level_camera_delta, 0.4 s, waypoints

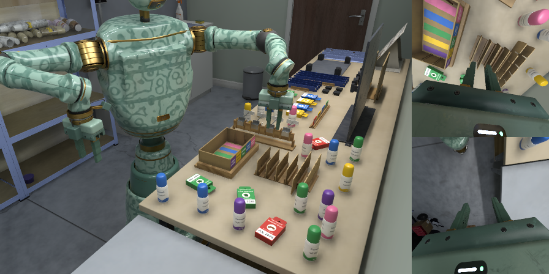R -356 510 834, 1 100 1, 90 0 -44, 51. L 228 514 1030, -2 100 0, 94 2 -34, 22. Base. Camera 697, -1 48 88, 100 2 0

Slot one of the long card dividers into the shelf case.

R499500500 L500500499 B535600428
